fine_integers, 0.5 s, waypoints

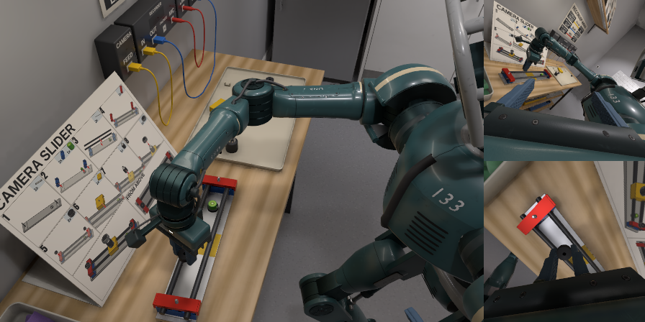R 526 -52 89, 0 -1 -100, 69 -73 1, 25. L 308 243 307, 19 -97 -13, -88 -22 42, 110. Base. Camera 482 395 792, -11 -69 -71, -99 15 0
52610,-5154,8850,29054,11570,-8,2541,30755,24256,30687,16014,-8184,9715,11000,0,0,0

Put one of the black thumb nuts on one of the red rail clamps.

54294,1225,8465,27589,14751,137,17,30750,24259,30696,16008,-8185,9717,11000,2,-10,-1
